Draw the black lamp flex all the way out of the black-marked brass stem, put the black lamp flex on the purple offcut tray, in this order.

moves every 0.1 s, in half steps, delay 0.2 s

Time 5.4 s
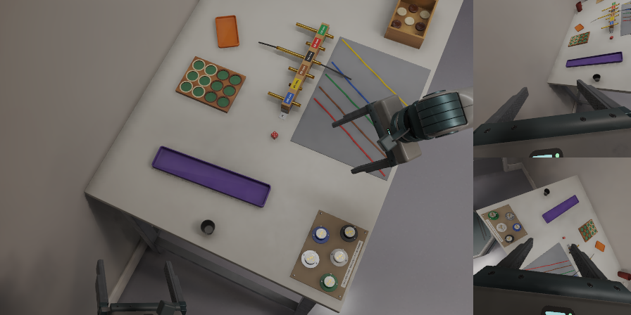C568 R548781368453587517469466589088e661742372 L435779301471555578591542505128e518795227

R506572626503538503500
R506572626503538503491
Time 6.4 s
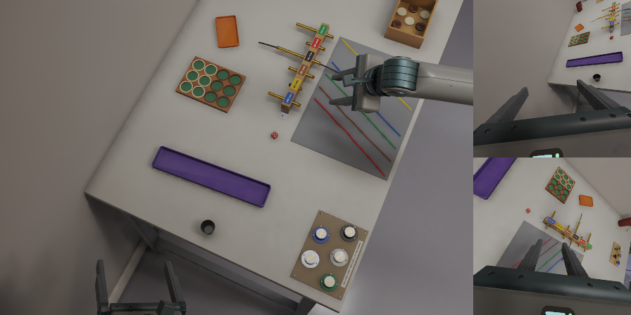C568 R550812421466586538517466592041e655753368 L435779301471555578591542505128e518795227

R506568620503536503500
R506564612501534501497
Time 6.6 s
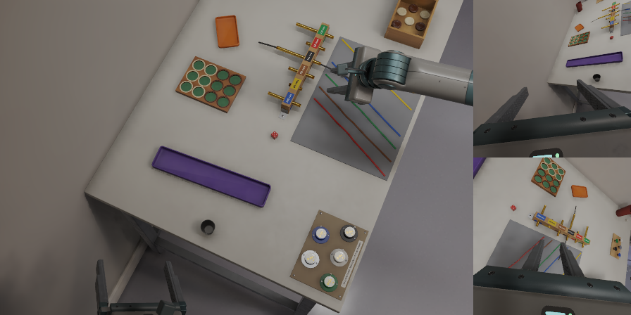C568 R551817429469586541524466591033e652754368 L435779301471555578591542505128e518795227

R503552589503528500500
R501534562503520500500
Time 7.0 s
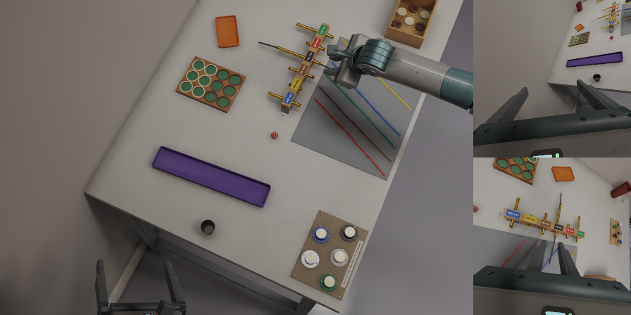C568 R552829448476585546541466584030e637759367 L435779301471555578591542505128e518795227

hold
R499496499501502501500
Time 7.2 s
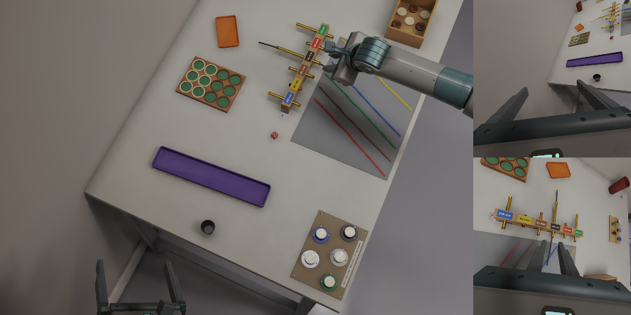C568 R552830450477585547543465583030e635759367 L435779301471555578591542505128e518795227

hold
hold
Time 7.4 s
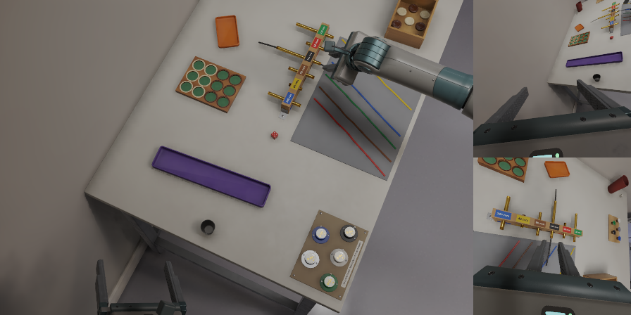C568 R552830450477585548543465583030e635759367 L435779300471555578591542505128e518795227

hold
hold
hold
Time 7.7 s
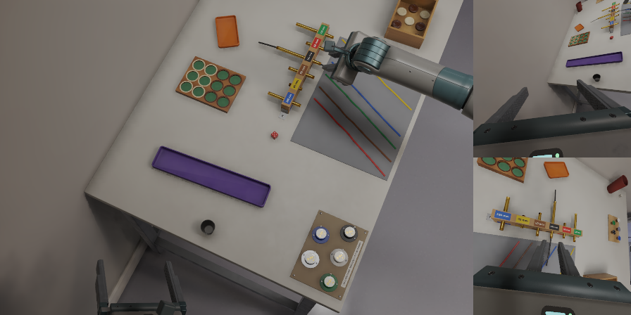C568 R552830450477585548544465583030e635759367 L435779301471555578591541505128e518795227

R500494494
hold
R500494494
hold
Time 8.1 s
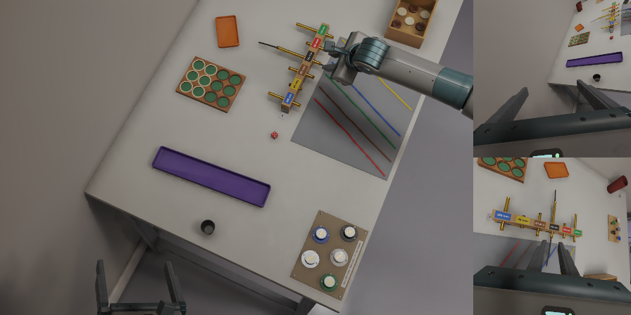C568 R552829450477585548544465583030e635759367 L435779301471555578591542505128e518795227

hold
hold
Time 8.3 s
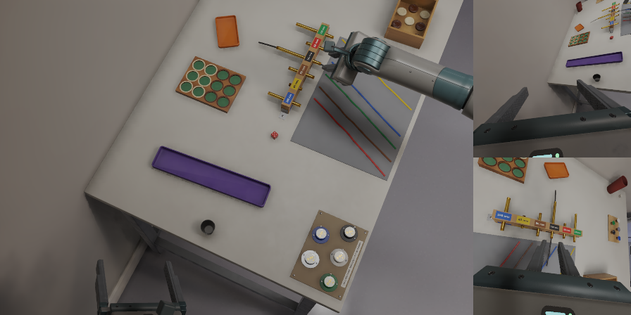C568 R552829449477585548544465583030e635759367 L435779301471555578591542505128e518795227

R503504500500500500497
R507514501500500500493
R511534506
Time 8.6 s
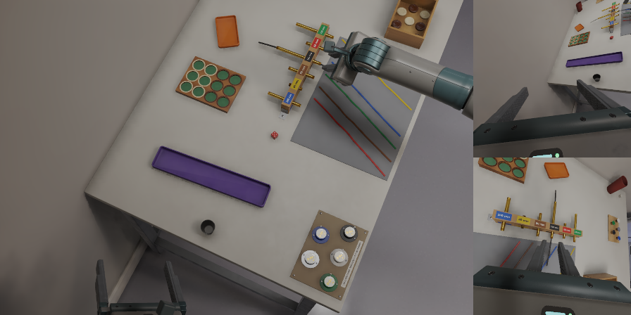C568 R552829450477585548544465583027e635759367 L435779301471555578591542505128e518795227

R514550508500502500496
R514560514
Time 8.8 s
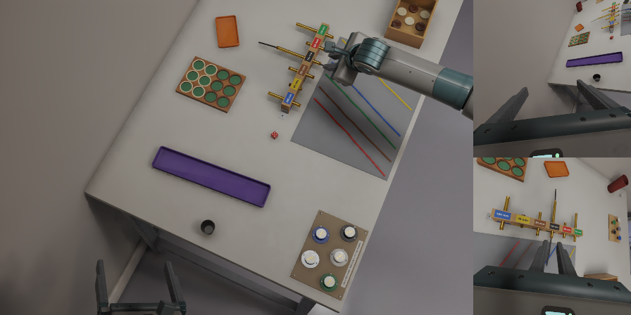C568 R552832450477585548544465583023e635760367 L435779300471555578591542505128e518795227

R512560517
R504552518
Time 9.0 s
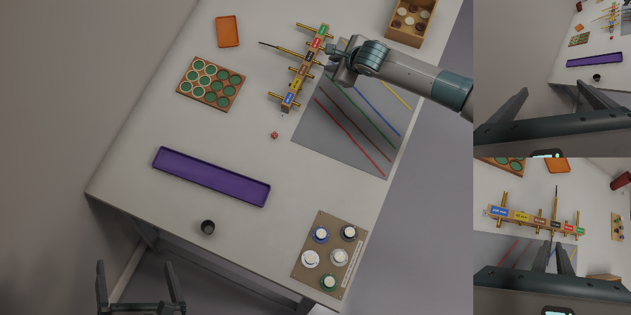C568 R554837451478585548544465583019e633761366 L435779300471555578591542505128e518795227

R499542516
R496532513
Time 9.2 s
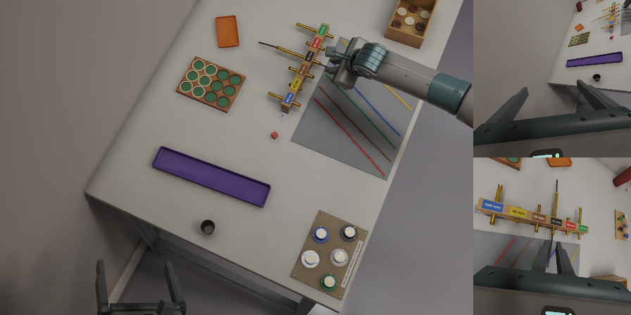C568 R554842453478585548545466583019e630762365 L435779301471555578591542505128e518795227

R496524510501502499497
R497512506
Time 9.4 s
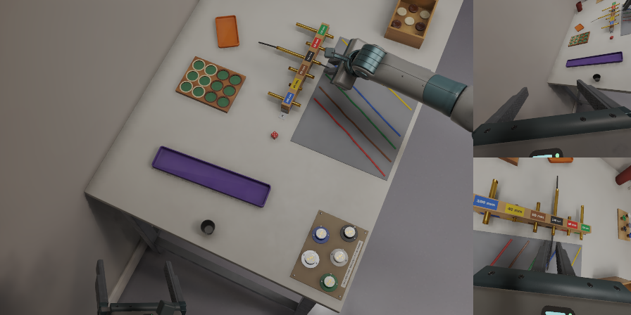C568 R554844454478585548545466583019e629763365 L435779301471555578591542505128e518795227

hold
hold
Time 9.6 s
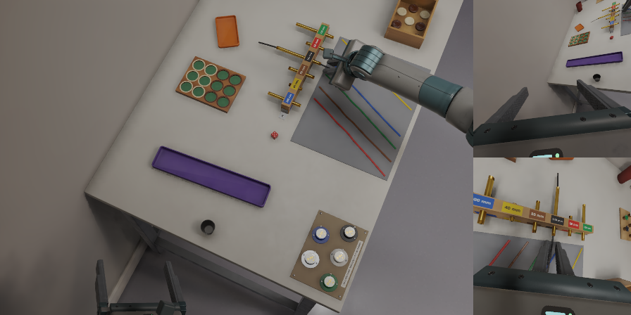C568 R553847455478585548545465582016e625763364 L435779301471555578591542505128e518795227

hold
hold
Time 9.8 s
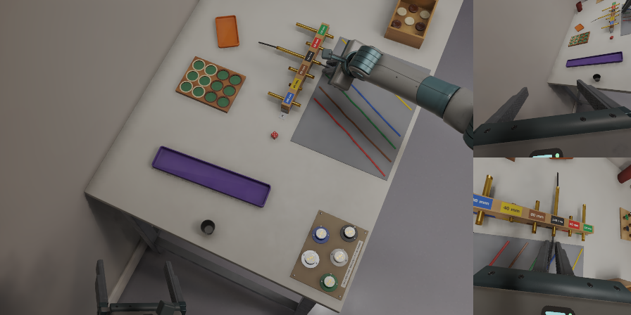C568 R553847456479585548545465582016e624763364 L435779300471555578591542505128e518795227

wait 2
R500498497501500501484
R501498499
R511496494
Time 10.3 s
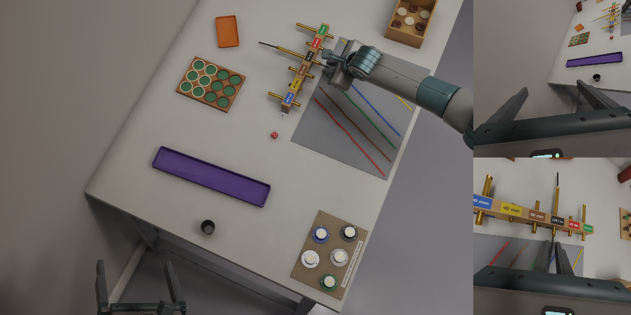C568 R553847456479585548545465582016e624763364 L435779300471555578591542505128e518795227

R524492487500500500500
R548488474500500497500
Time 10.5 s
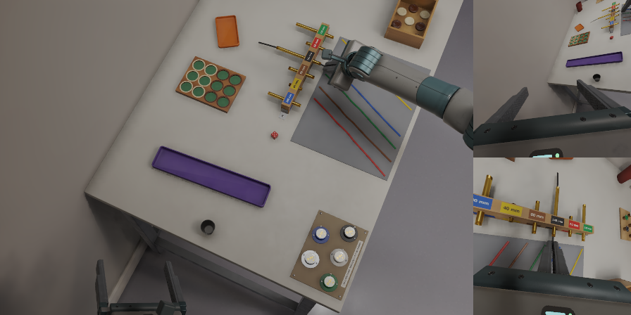C568 R553847456478585548545465582004e625763364 L435779301471555578591541505128e518795227

R569484464500500494500
R590484454498500493500
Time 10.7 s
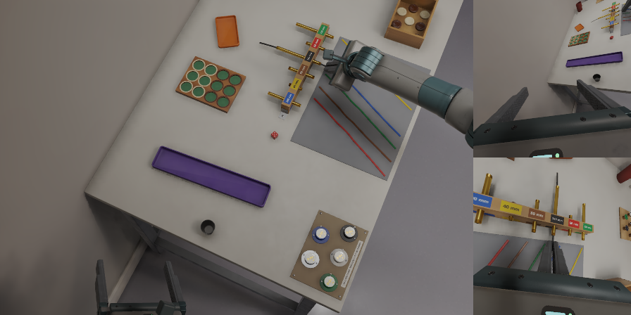C568 R555847455478585549545465582004e629764364 L435779301471555578591541505128e518795227

R603482446498500493500
R612484442498500490500
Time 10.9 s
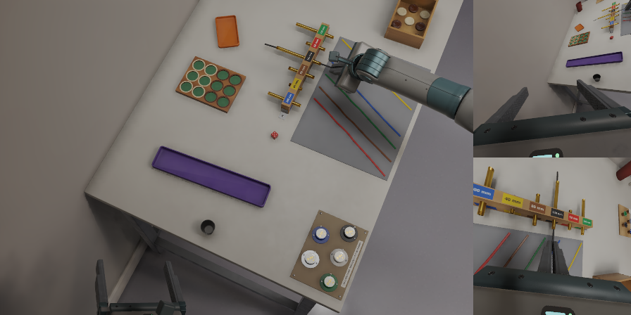C568 R561846452480585549545464582004e638764364 L435779301471555579591541505128e518795227

R618484439498500490500
R622484438498500490500
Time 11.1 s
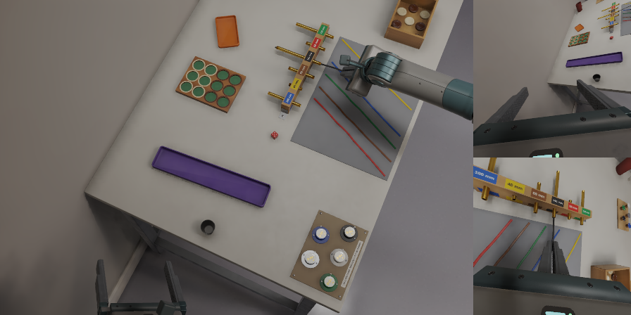C568 R570845448482585549544463582004e649763364 L435779301471555579591541505128e518795227

R622484438498500490500
R617484441498500490500
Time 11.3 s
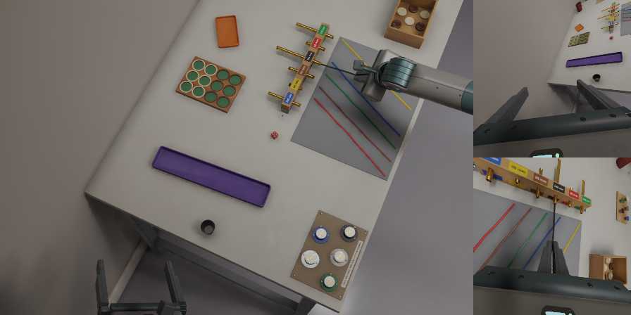C568 R577844444484586549543462582004e654762363 L435779301471555579591541505128e518795227

R605486446498500490500
R583488458
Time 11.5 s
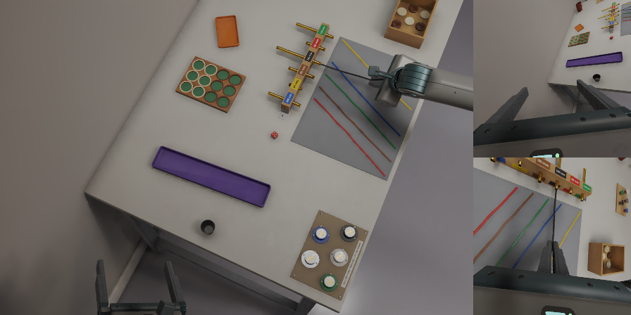C568 R589843438486586549542461582004e669757362 L435779301471555579591541505128e518795227

R558492470
R532494481
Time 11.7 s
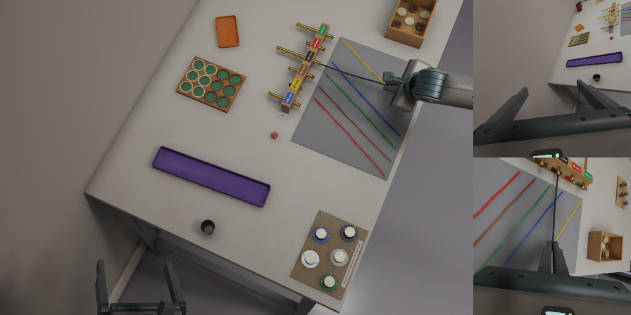C568 R598842434489587548541460582004e676753361 L435779300471555579591542505128e518795227

R514496491499500499500
hold
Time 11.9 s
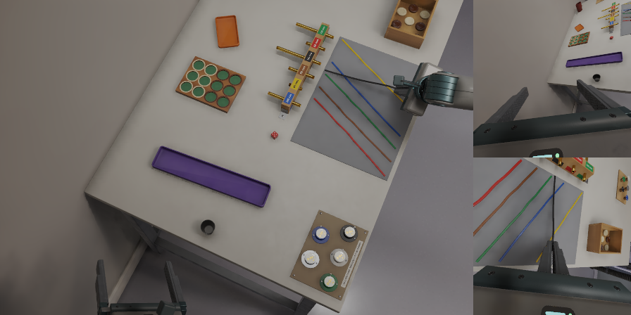C568 R602841432489587548540460582004e679751361 L435779300471555579591542505128e518795227

hold
hold
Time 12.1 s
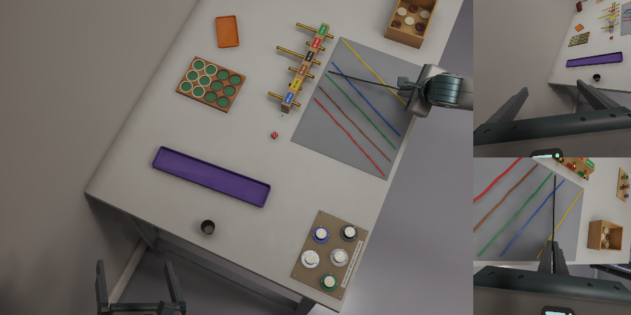C568 R603841431490587548540460582004e680751361 L435779300471555578591541505128e518795227

hold
hold
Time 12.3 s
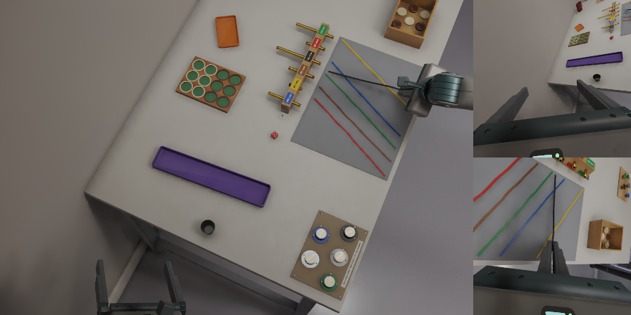C568 R603841432490587547540460582004e680750361 L435779301471555578591542505128e518795227

R499490496
R496482496
R489464494
R482448493
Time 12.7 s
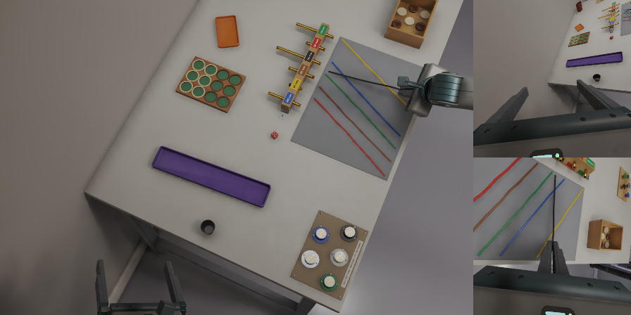C568 R603840431490587548540460582004e680750361 L435779301471555578591542505128e518795227

R474426492
R467408491
